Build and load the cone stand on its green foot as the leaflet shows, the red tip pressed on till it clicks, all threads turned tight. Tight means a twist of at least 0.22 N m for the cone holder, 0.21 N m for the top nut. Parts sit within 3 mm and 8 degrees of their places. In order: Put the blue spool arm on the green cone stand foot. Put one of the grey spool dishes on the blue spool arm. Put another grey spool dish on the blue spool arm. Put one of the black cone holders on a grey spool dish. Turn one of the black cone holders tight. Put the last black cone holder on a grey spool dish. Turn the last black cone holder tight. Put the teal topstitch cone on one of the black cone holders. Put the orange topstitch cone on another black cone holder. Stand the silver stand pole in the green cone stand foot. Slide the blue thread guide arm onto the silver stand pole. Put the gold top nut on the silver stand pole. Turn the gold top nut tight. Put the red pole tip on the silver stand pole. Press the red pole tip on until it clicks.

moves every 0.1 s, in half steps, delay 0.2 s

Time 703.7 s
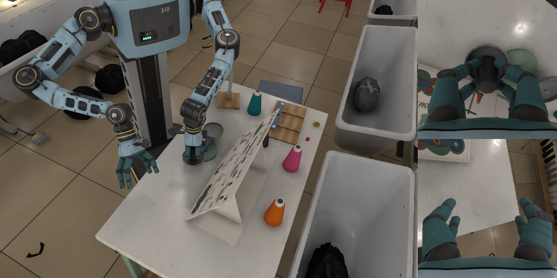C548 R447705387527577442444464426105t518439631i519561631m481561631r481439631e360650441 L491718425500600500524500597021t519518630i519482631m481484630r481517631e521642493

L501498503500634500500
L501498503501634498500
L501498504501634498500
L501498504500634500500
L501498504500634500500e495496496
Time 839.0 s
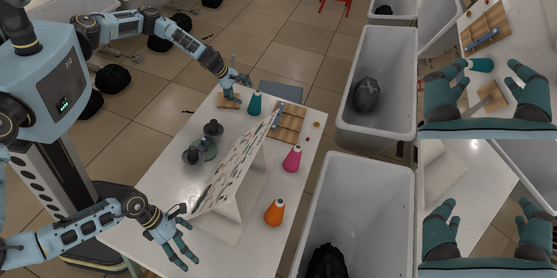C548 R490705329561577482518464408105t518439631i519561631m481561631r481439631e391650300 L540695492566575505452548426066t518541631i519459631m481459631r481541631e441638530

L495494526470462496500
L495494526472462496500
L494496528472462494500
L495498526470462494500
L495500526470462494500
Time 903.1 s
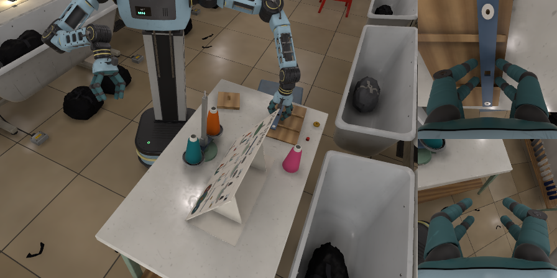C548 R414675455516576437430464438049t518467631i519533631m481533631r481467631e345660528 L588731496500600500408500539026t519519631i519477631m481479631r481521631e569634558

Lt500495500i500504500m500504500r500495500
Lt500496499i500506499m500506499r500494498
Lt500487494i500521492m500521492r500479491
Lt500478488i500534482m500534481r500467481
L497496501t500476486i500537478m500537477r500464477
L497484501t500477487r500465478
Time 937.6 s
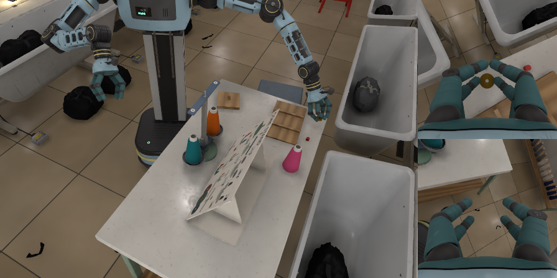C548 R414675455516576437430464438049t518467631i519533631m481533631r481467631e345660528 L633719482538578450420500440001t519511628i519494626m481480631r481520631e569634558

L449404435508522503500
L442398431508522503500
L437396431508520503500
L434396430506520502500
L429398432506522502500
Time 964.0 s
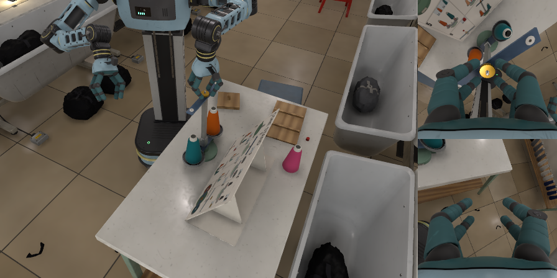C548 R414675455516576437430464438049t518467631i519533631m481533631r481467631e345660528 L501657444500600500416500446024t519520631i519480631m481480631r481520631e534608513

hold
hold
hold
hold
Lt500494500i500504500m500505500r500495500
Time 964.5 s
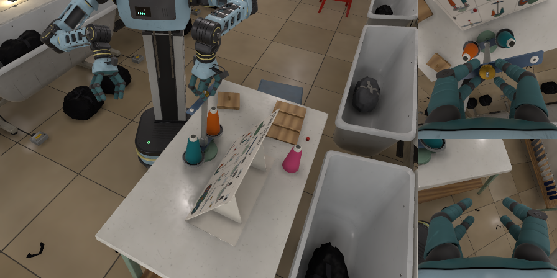C548 R414675455516576437430464438049t518467631i519533631m481533631r481467631e345660528 L501659444500600500430500429024t519520631i519480631m481480631r481520631e534608513

hold
Lt500494500i500504500m500505500r500495500
Lt500495500i500504500m500505500r500495500
Li500504500m500504500r500495500
Li500504500m500503500
L499498502500512500500t500496499i500504499m500504499r500496499
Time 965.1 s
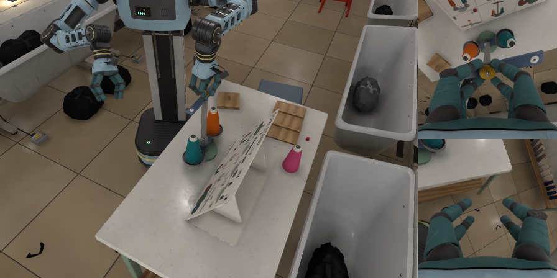C548 R414675455516576437430464438049t518467631i519533631m481533631r481467631e345660528 L501659444500600500430500429009t519512631i519486631m481488631r481512631e534608513

L499498502500552500500t500495498i500506498m500507498r500494498
L499498502500592500500i500503498m500505498r500496498
L499498504500622500500i500503499
L499498504499632502500i500502499m500502499r500498499e499506497
L501498503499634502500t500499500i500501500m500501500
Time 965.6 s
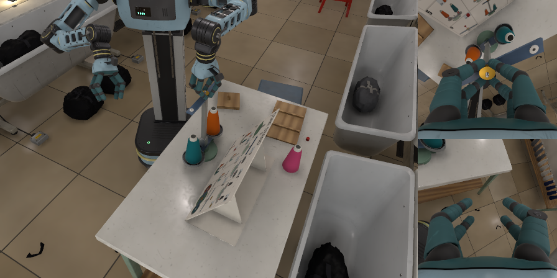C548 R414675455516576437430464438049t518467631i519533631m481533631r481467631e345660528 L501659444500600501407500463004t519509630i519489630m481491630r481510630e534610513

L501498503500634500500r500499500
L501498503500634500500
L499498504500634500500i500501500m500501500e495502496
L499498502500634500500t499500500i500501500m500500499r500499500
L499498502500636500500i500500501
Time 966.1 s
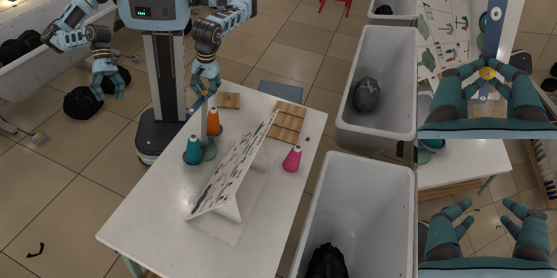C548 R414675455516576437430464438049t518467631i519533631m481533631r481467631e345660528 L501659444500600501417500556004t519509631i519488631m481490631r481511631e534611512

L499498502500636500500m500499500
L499498502500636500500r500500499e498506499
L499498502499634502500
L501498503500634500500i500500499
L501498504500634500500
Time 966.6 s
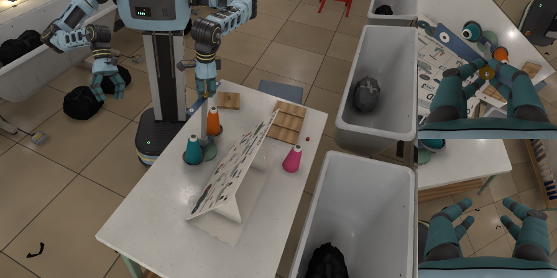C548 R414675455516576437430464438049t518467631i519533631m481533631r481467631e345660528 L501659444500600500500500600005t519509631i519488632m481489631r481511630e534612512

L499498504500634500500e495502496
L499498504500634500500r500500501
L499498502500636500500
L499498502500636500500
L499498502500636500500e493500495
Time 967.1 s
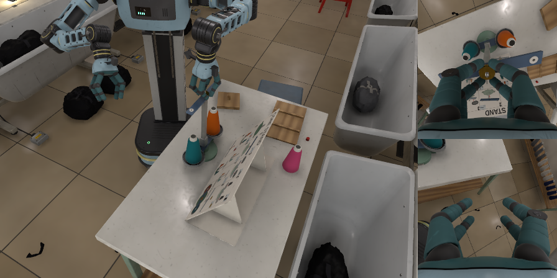C548 R414675455516576437430464438049t518467631i519533631m481533631r481467631e345660528 L501659444500600500588500548006t519509631i519487631m481489631r481512631e535613512

L499498504500634500500
L499498504498634499500
L499498504498634499500
L499498502498634499500
L499498504501634498500e493504495
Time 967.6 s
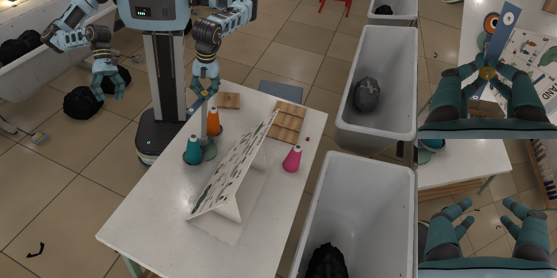C548 R414675455516576437430464438049t518467631i519533631m481533631r481467631e345660528 L501659444500600500589500454006t519509631i519487631m481489631r481512631e535614512

L499498504501636498500t500501500
L499498504501636498500
L499498502500636500500t500499500e494498498
L499498502500634500500
L501498503500622500500
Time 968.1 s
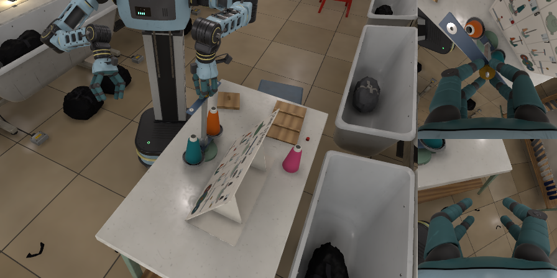C548 R414675455516576437430464438049t518467631i519533631m481533631r481467631e345660528 L501659444500600500521500402006t519510631i519487631m481489631r481512631e534615512

L501498504498582499500
L501498504500542500500
Lt500501500
hold
hold
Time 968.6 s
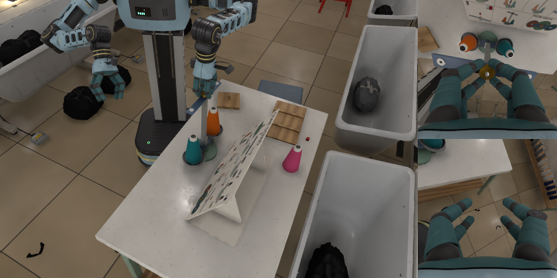C548 R414675455516576437430464438049t518467631i519533631m481533631r481467631e345660528 L501659444500600500466500406006t519509631i519487631m481489631r481512631e535615512

Lt499499499
Lt499500500i500499500m500499500r500501500
Lt499505500i500496500m500495500r500504499
Lt500509500i500494500m500492500r500507499
Lt500509500i500494500m500492500r500507500
Lt500506500
hold
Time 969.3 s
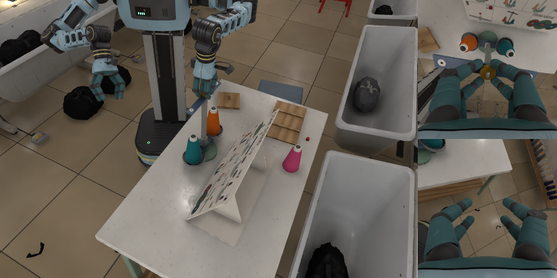C548 R414675455516576437430464438049t518467631i519533631m481533631r481467631e345660528 L501659444500600501466501406019t519517631i519482631m481482631r481517631e534615512

hold
hold
L499496502498490499500
L497492501498476499500
L497492501500444500500
L499494504500408500500e494494498
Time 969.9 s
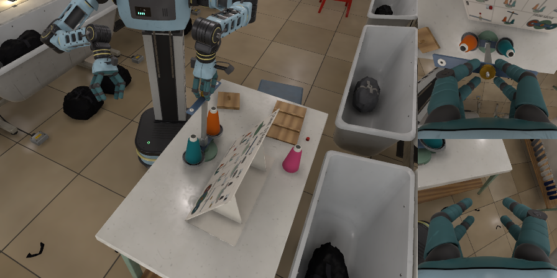C548 R414675455516576437430464438049t518467631i519533631m481533631r481467631e345660528 L501658444500600500471500404024t519520631i519480631m481480631r481520631e535615512

L499498504500380500500
L499498504500366500500
L501498503500362500500
L501498503500362500500e494492498
L499500502500362500500
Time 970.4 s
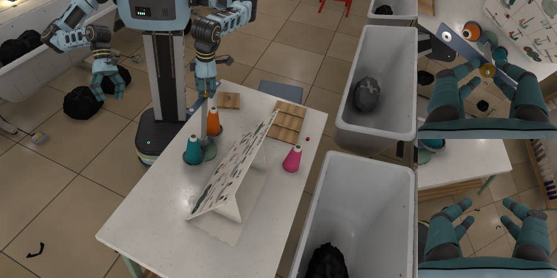C548 R414675455516576437430464438049t518467631i519533631m481533631r481467631e345660528 L500658444500600500548500412024t519520631i519480631m481480631r481520631e534614512

L499498502500362500500
L499498504500362500500
L501498503500362500500
L499500502500362500500e496494501
L499500502500362500500
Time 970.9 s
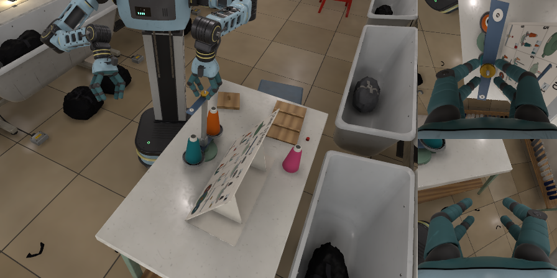C548 R414675455516576437430464438049t518467631i519533631m481533631r481467631e345660528 L500658444500600500599500484024t519520631i519480631m481480631r481520631e534613512

L499498504500362500500
L499498504498362499500
L499498504498362499500e496492499
L501498503500362500500
L501498503499362502500
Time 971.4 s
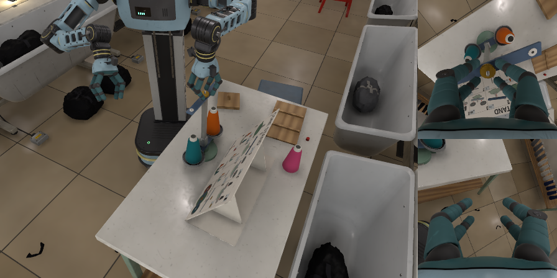C548 R414675455516576437430464438049t518467631i519533631m481533631r481467631e345660528 L500658444501600500559500580024t518520631i519480631m481480631r481520631e534612512

L501498503499362502500
L499500504500362500500
L499500502500360500500e496494501
L499500502500360500500
L499498502498362499500
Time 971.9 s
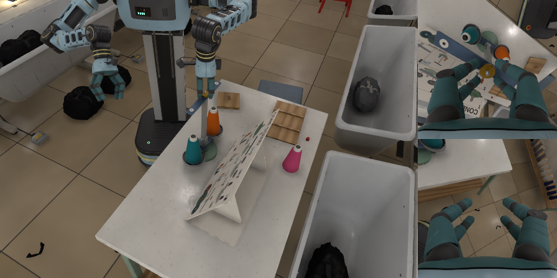C548 R414675455516576437430464438049t518467631i519533631m481533631r481467631e345660528 L500658444500600500474500596024t518520631i519480631m481480631r481520631e534611512

L499498504498362499500
L501498504500362500500e497492501
L501498503500362500500
L501498503500362500500
L499498504500362500500
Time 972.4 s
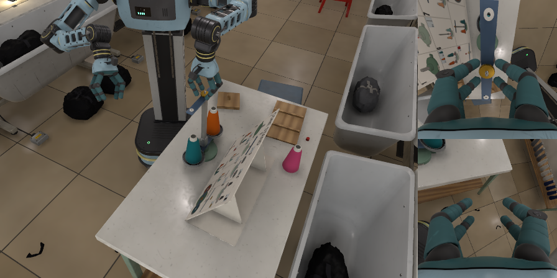C548 R414675455516576437430464438049t518467631i519533631m481533631r481467631e345660528 L501658444500600500402500520024t518520631i519480631m481480631r481520631e534610513

L499498504500362500500e496492501
L499502502500384500500
L499506502500414500500
L499508502500450500500
hold
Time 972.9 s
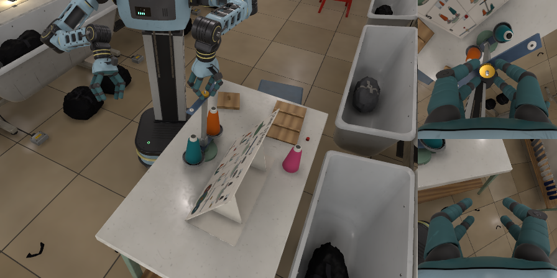C548 R414675455516576437430464438049t518467631i519533631m481533631r481467631e345660528 L501658444500600500420500440024t518520631i519480631m481480631r481520631e534609513

hold
hold
hold
Lt500495500i500504500m500504500r500495500
hold
Lt500495500i500504500m500504500r500495500
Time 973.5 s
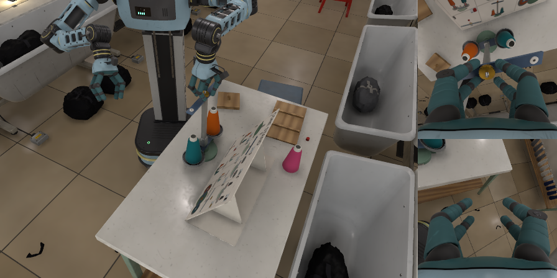C548 R414675455516576437430464438049t518467631i519533631m481533631r481467631e345660528 L500659444500600500430500428024t519520631i519480631m481480631r481520631e534609513

Lt500495500i500504500m500504500r500495500
Lt500496500i500504500m500504500r500496500
Li500504500m500504500
Lt500497499i500503499m500504499r500496499
Lt500494498i500508497m500508497r500491497
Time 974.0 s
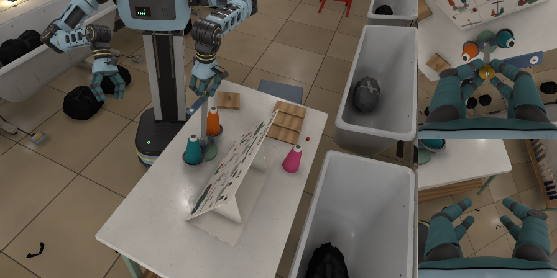C548 R414675455516576437430464438049t518467631i519533631m481533631r481467631e345660528 L500659444500600500430500428009t519512631i519486631m481486631r481512631e534609513

L499498504500512500500i500506498r500492497
L499498504500552500500i500506498r500493497
L499498504500592500500r500495498
L499498504500622500500t500498499i500504499m500503499e496502499
L501498503498632499500r500496498
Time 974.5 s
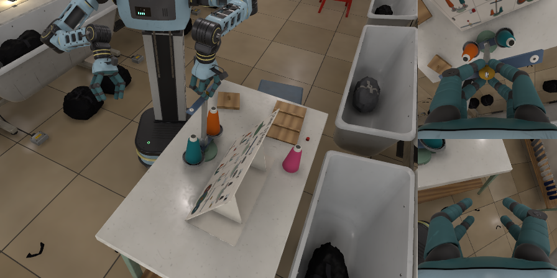C548 R414675455516576437430464438049t518467631i519533631m481533631r481467631e345660528 L500659444500600501416500446003t519509630i519489630m481490630r481509630e534610513

L499498502498634499500
L501498503500634500500
L499498502500634500500t500499500i500504499r500497499
L499498502500636500500i500503499m500502499e497506497
L499498502500636500500
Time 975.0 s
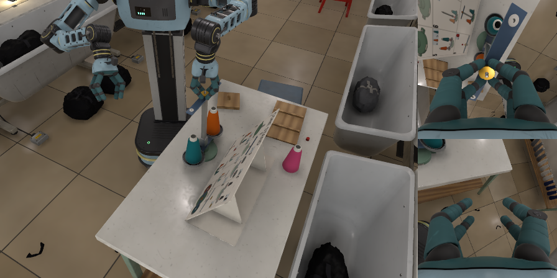C548 R414675455516576437430464438049t518467631i519533631m481533631r481467631e345660528 L500659444500600500408500538004t519509630i519489630m481490630r481509630e534611512

L501498504500636500500i500502499m500501500r500497499
L501498504500634500500t499500500i500501499r500498499
L499498504500634500500m500499500r500499500e497504497
L499498502500634500500i500501500
L499498502500636500500
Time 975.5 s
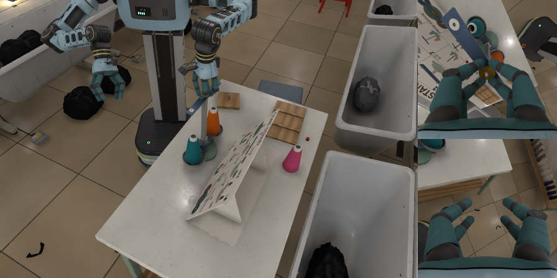C548 R414675455516576437430464438049t518467631i519533631m481533631r481467631e345660528 L501659444500600500480500598005t519509631i519488630m481489630r481509630e535612512

L499498502500636500500m500501500r500498499e496504499
L499498502500634500500i500502499
L499498502500634500500
L499498504501634498500i500501500r500499500
L499498504501636498500i500501500m500500499e493502495
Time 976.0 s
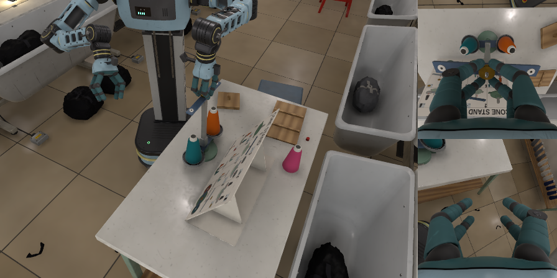C548 R414675455516576437430464438049t518467631i519533631m481533631r481467631e345660528 L501659444500600500570500571005t518509631i519488631m481489630r481510631e535613512

L499498504500636500500m500499500
L499498502500634500500
L499498502500634500500
L499498502498634499500i500500499r500499499e498502499
L499498504500636500500t500501500
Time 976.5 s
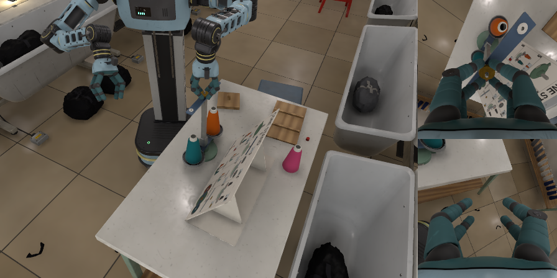C548 R414675455516576437430464438049t518467631i519533631m481533631r481467631e345660528 L501659444500600500598500482005t518509631i519488631m481488630r481510631e535614512

L499498504500636500500
L499498504500636500500t500499499i500503499m500502499r500497499
L499498504498634499500t500496499i500506499m500505499r500494498e497502497
L499498504498634499500t500495498i500508497m500508497r500491496
L499498504498634499500t500495498i500508497
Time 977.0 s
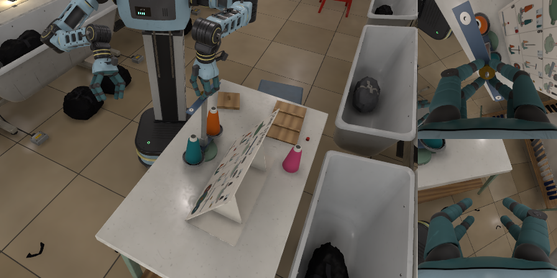C548 R414675455516576437430464438049t518467631i519533631m481533631r481467631e345660528 L500659444500600500549501413006t519510630i519488630m481489630r481510631e535615512

L499498502500622500500t500497499i500505498m500505498r500494497
L501498503500584500500t500498499i500504499m500502499r500496498e496500499
Lt499499500i500503499r500497499
Li500502499m500501500
L499498504t499499500r500497499
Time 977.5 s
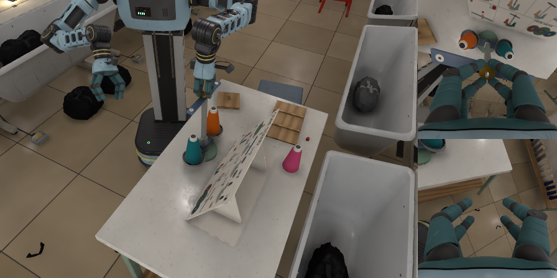C548 R414675455516576437430464438049t518467631i519533631m481533631r481467631e345660528 L500659444500600500469500405003t519508630i519489630m481490630r481509630e535615512

Lt500499500m500501500r500498500
Lt500500499i500501500m500499500
Lr500499500
Lt500501500i500501500
Lt500503500i500498500m500497500r500503499
Lt500508501i500494500m500493501r500508500
Lt500509501i500492501m500491501r500510501
Lt500508501r500508501
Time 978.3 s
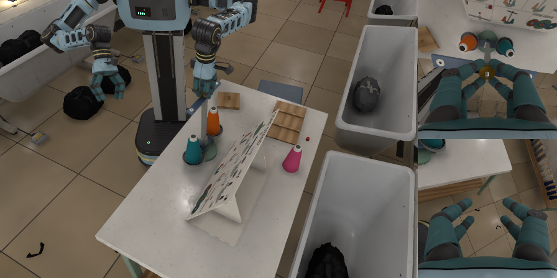C548 R414675455516576437430464438049t518467631i519533631m481533631r481467631e345660528 L500659444500600500466500406010t519513630i519486631m481486630r481513631e535615512

Lt500504500i500496500r500504500
hold
hold
L499498502500496500500
L501494503500484500500
L501490504500462500500
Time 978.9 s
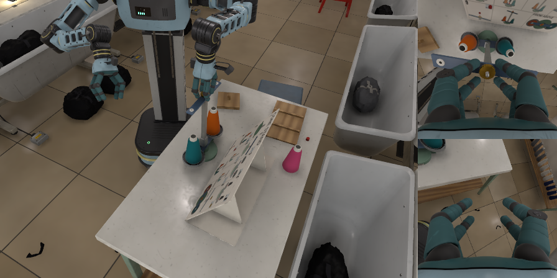C548 R414675455516576437430464438049t518467631i519533631m481533631r481467631e345660528 L500659444500600500467500406024t519520631i519480631m481480631r481520631e535615512

L501490504500426500500
L499494504500394500500e494492498
L499498502500372500500
L499500502500364500500
L499498502500362500500
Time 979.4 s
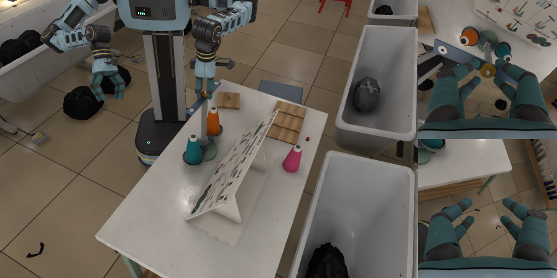C548 R414675455516576437430464438049t518467631i519533631m481533631r481467631e345660528 L500658444500600500510500401024t519520631i519480631m481480631r481520631e535614512

L499498504500362500500e496496499
L499498504500362500500
L501498504500362500500
L501498503500362500500
L499500502500362500500e494496498
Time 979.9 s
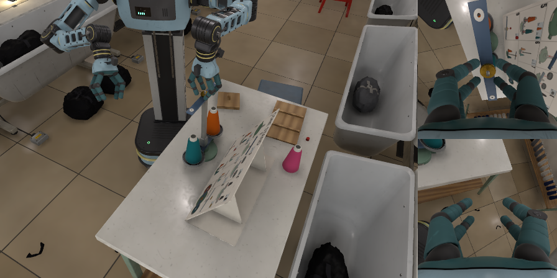C548 R414675455516576437430464438049t518467631i519533631m481533631r481467631e345660528 L500658444500600500593500464025t519520631i519480631m481480631r481520631e535613512

L499500502500362500500
L499498502500362500500
L501498503500362500500e494496498
L499498502499362502500
L499500502499360502500
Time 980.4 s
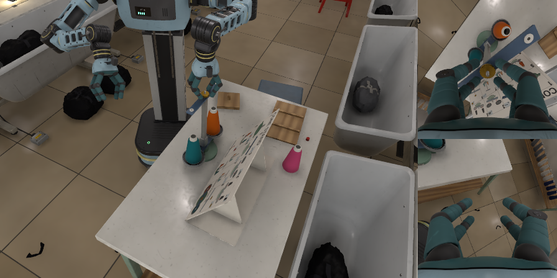C548 R414675455516576437430464438049t518467631i519533631m481533631r481467631e345660528 L500658444500600500586500551025t519520631i519480631m481480631r481520631e534613512

L499498504500360500500e494494498
L501498504500362500500
L501498504500362500500
L501498503500362500500e497494501
L499500502500362500500
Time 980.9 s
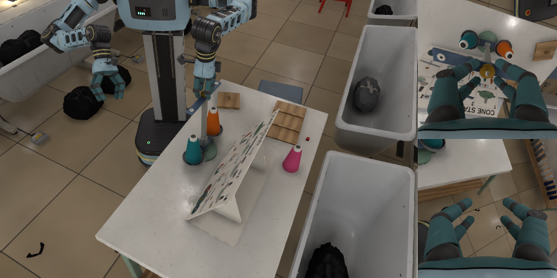C548 R414675455516576437430464438049t518467631i519533631m481533631r481467631e345660528 L500658444500600500503500600025t519520631i519480631m481480631r481520631e534612512

L499500502500362500500
L499498504498362499500e496494499
L499498504498362499500
L499498502498362499500
L499498502500362500500e494492500
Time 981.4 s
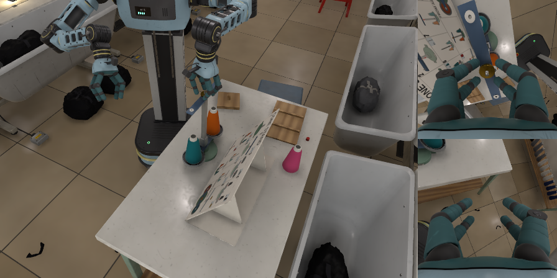C548 R414675455516576437430464438049t518467631i519533631m481533631r481467631e345660528 L500658444500600500412500548025t519520631i519480631m481480631r481520631e534610513

L499498502500362500500
L501498504500362500500
L499500504500370500500
L499504504500398500500
L499508502500432500500e496496501
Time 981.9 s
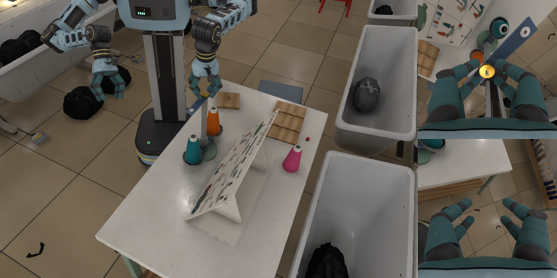C548 R414675455516576437430464438049t518467631i519533631m481533631r481467631e345660528 L500658444500600500412500453025t519520631i519480631m481480631r481520631e534609513

L499506502500466500500e494496498
hold
hold
L501500503
hold
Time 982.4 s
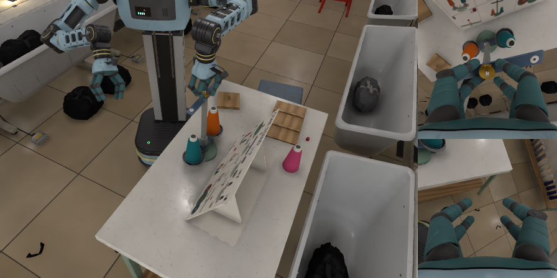C548 R414675455516576437430464438049t518467631i519533631m481533631r481467631e345660528 L500659444500600500430500429025t519520631i519480631m481480631r481520631e534609513

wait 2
Lt500495500i500504500m500505500r500495500
hold
Lt500495500i500504500m500505500r500495500
Lt500495500i500504500m500505500r500495500
Lt500495500i500504500m500505500r500496500
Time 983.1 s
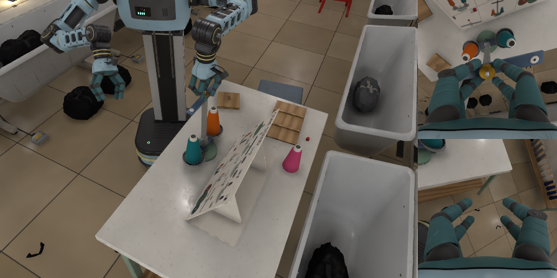C548 R414675455516576437430464438049t518467631i519533631m481533631r481467631e345660528 L501659444500600500430500429015t519515631i519484631m481484631r481515631e534609513

Li500504500
Lt500498499i500504499m500504499r500496499
Lt500494498i500509497m500509497r500491497
L499500504500512500500m500510496r500490496
L499498504500552500500t500497499i500505498m500505498r500494498
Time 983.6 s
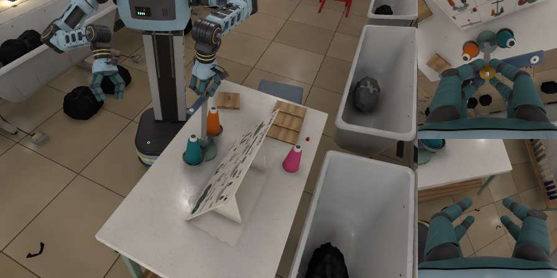C548 R414675455516576437430464438049t518467631i519533631m481533631r481467631e345660528 L501659444500600500430500429005t519510630i519489630m481490631r481510630e534609513

L499498504498592499500i500503499m500503499r500497499
L499498502498620499500t499499500i500502499m500502499r500498499
L499498502500632500500m500501499e495504496
L499498502500634500500t499500500i500502499r500498499
L499498504500636500500i500501500m500501500r500499500
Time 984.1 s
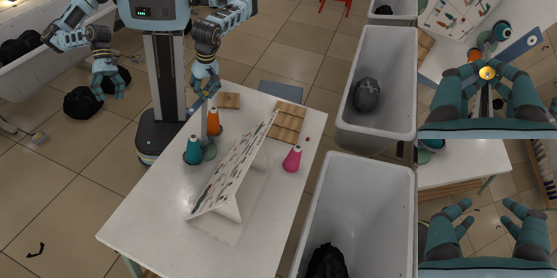C548 R414675455516576437430464438049t518467631i519533631m481533631r481467631e345660528 L501659444500600500402500481004t519509630i519489630m481491630r481509630e534610513

L499498504500634500500m500501500
L501498504500634500500e499508497
L501498503500634500500m500501500
L501498503500634500500i500501500
L499498502500636500500t500501500m500500499r500499500e495504496
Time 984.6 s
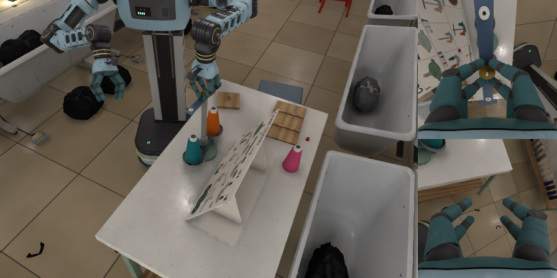C548 R414675455516576437430464438049t518467631i519533631m481533631r481467631e345660528 L501659444500600500429500571005t519510630i519488631m481490631r481510631e535611513

L499498502500636500500
L499498502500636500500i500500499m500499500r500500499
L499500504500634500500t500499500i500502499m500501500r500498499e497506497
L499500504500634500500t500498499i500504498m500504499r500496498
L499498504500634500500t500496499i500507498m500506498r500493498
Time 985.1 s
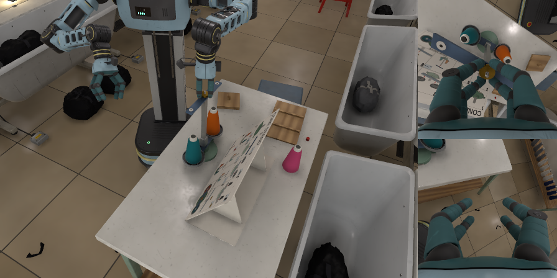C548 R414675455516576437430464438049t518467631i519533631m481533631r481467631e345660528 L501659444500600500529500596006t519510630i519488631m481490630r481510631e535612512

L499498502500634500500i500506498e493500495
L499498502500634500500m500504498r500495498
L499498504500634500500t499499500i500503499m500502499r500497499
L499498504500636500500t499500500i500502499m500501500r500498499
L499498504501636498500i500501500m500501500r500499499
